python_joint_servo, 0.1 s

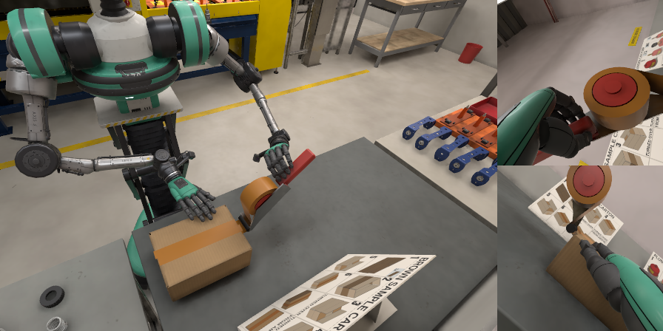R joints 35 22 -95 100 -36 -69 94, 380 72 41, 49 12 -87, 83 24 50, 30, tips 55 104 74, 27 144 96, 4 154 102, -18 145 97, -40 123 85. L joints -11 49 -6 98 6 36 -1, 508 298 240, 97 -15 -18, -3 68 -73, 16, tips 18 -35 124, 21 -67 125, 4 -66 124, -12 -65 119, -28 -66 109. Torso joints 410. Base. Camera 900 -62 796, -61 37 -70, 46 88 7
right.servo_j([0.618, 0.390, -1.657, 1.753, -0.631, -1.198, 1.643])
right.gripper.move(0.030)
right.move_thumb(0.055, 0.104, 0.074)
right.move_index(0.027, 0.144, 0.096)
right.move_middle(0.004, 0.154, 0.102)
right.move_ring(-0.018, 0.145, 0.097)
right.move_little(-0.040, 0.123, 0.085)
left.servo_j([-0.195, 0.862, -0.098, 1.705, 0.109, 0.636, -0.024])
left.gripper.move(0.016)
left.move_thumb(0.018, -0.035, 0.124)
left.move_index(0.021, -0.067, 0.125)
left.move_middle(0.004, -0.066, 0.124)
left.move_ring(-0.012, -0.065, 0.119)
left.move_little(-0.028, -0.066, 0.109)
torso.move(0.410)
base.move(0.000, 0.000, 0.000)

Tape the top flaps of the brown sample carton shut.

right.servo_j([0.620, 0.388, -1.653, 1.739, -0.566, -1.179, 1.619])
right.gripper.move(0.015)
right.move_thumb(0.056, 0.104, 0.074)
right.move_index(0.027, 0.133, 0.107)
right.move_middle(0.005, 0.148, 0.109)
right.move_ring(-0.017, 0.139, 0.103)
right.move_little(-0.039, 0.120, 0.088)
left.servo_j([-0.181, 0.856, -0.113, 1.691, 0.103, 0.658, -0.026])
left.gripper.move(0.001)
left.move_thumb(0.019, -0.063, 0.112)
left.move_index(0.021, -0.057, 0.122)
left.move_middle(0.004, -0.057, 0.121)
left.move_ring(-0.012, -0.059, 0.117)
